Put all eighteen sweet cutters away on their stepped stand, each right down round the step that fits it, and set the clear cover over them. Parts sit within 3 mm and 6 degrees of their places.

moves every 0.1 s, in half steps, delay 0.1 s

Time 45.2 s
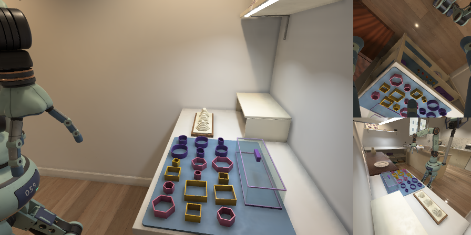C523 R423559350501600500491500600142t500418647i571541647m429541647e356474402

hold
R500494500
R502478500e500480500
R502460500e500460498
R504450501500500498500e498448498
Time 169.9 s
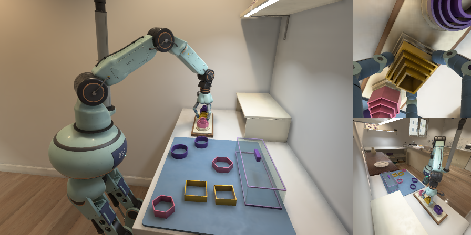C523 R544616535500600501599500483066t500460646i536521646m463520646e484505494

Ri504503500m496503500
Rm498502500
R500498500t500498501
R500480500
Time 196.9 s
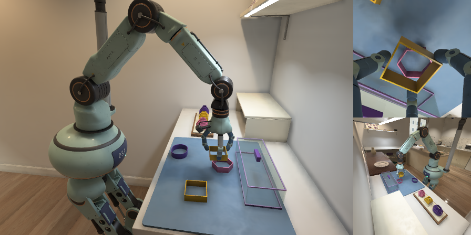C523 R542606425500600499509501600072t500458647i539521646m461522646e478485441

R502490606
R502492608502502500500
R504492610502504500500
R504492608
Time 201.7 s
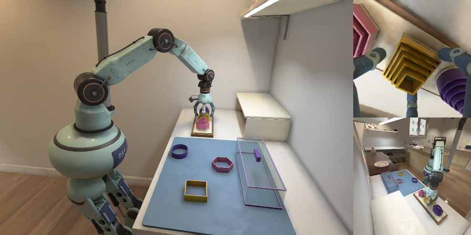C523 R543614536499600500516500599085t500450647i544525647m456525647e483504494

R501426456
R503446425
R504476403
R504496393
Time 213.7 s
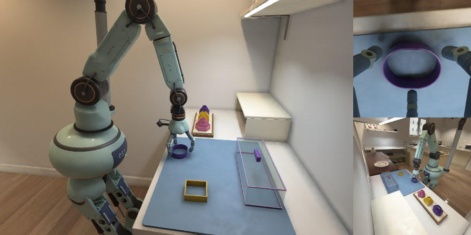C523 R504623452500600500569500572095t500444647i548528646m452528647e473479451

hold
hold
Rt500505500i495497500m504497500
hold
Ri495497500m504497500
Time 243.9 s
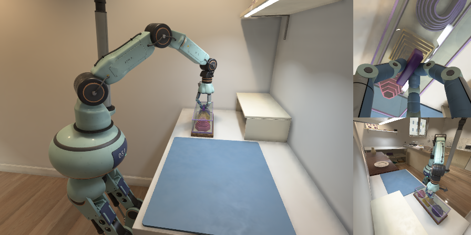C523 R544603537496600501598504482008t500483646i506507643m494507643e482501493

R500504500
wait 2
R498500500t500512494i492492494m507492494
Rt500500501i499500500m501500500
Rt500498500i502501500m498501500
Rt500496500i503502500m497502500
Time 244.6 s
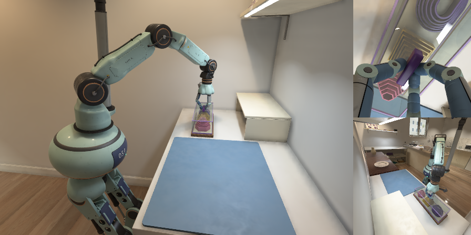C523 R544603537496600501598504482011t500481647i507508644m493508643e482501493

Rt500490499i512505501m488505501
Rt500484499i522509502m477509502
Rt500489500i520508503m478508503
Ri512505502m488505502
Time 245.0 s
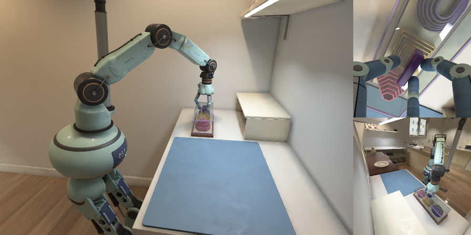C523 R544603537496600501598504482046t500467646i525516645m475516645e482501493

Rm496501501
hold
R500492500
R500478500
R500456498
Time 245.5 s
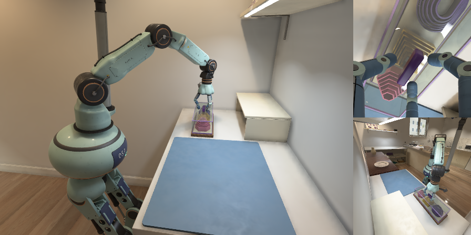C523 R544602537496600501598504482052t500466647i529517646m471517646e481500493

R498436498
R489424494
R474424485
R465434480500500500500
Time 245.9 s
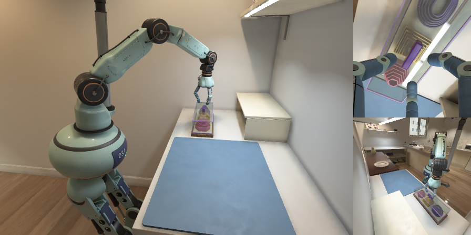C523 R542588535497600501598504482052t500466647i529517646m471517646e476492489

R461450477
R465464480
R474478485
R483488491
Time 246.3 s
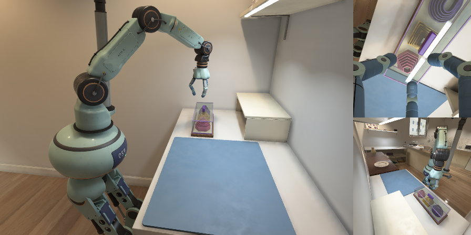C523 R535578531497600501598503482052t500466647i529517646m471517646e469483485

hold
hold
hold
hold
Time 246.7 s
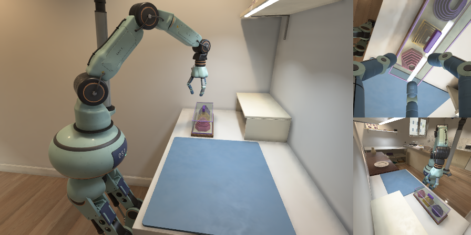C523 R533577530497600501598503482052t500466647i529517646m471517646e469482484

hold
hold
hold
hold
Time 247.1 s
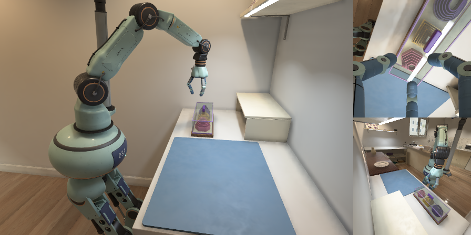C523 R533577530497600501598504482052t500466647i529517646m471517646e469482484

hold
hold
hold
hold
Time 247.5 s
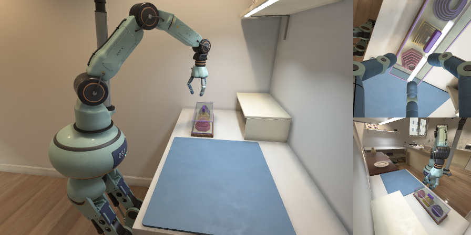C523 R533577530497600501598504482052t500466647i529517646m471517646e469482484

done
